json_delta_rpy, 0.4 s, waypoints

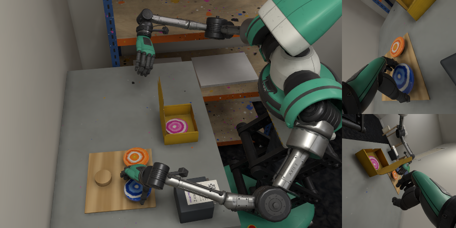R 551 -251 174, 36 35 -87, -30 92 24, 32, tips 15 23 124, 21 70 125, 4 70 125, -12 71 122, -27 73 109. L 605 213 34, 28 8 -96, -27 96 0, 93, tips 15 8 123, 21 -101 125, 4 -99 125, -12 -98 122, -28 -97 106. Base. Camera 567 885 1068, -8 -70 -71, -99 11 0

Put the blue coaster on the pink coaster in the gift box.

{"right": {"position": {"x": 0.2, "y": -0.1, "z": -0.2}, "thumb": {"thumb_x": -0.6, "thumb_y": -0.8, "thumb_z": 0.2}, "index": {"index_x": 0.0, "index_y": -0.2, "index_z": 0.1}, "middle": {"middle_x": 0.0, "middle_y": -0.8, "middle_z": -0.5}, "ring": {"ring_x": 0.0, "ring_y": 0.7, "ring_z": 0.0}, "little": {"little_x": 0.0, "little_y": -0.1, "little_z": 0.0}}, "left": {"position": {"x": -0.1, "y": 0.4, "z": 1.9}, "grip": 0.79, "thumb": {"thumb_x": 0.5, "thumb_y": -15.2, "thumb_z": 3.5}, "index": {"index_x": 0.0, "index_y": 10.2, "index_z": 2.6}, "middle": {"middle_x": 0.0, "middle_y": 3.0, "middle_z": 0.0}, "ring": {"ring_x": 0.0, "ring_y": 2.6, "ring_z": -0.1}, "little": {"little_x": 0.0, "little_y": 1.0, "little_z": 0.5}}, "base": {"forward": -0.2, "left": 0.0, "turn_left": 0.0}}
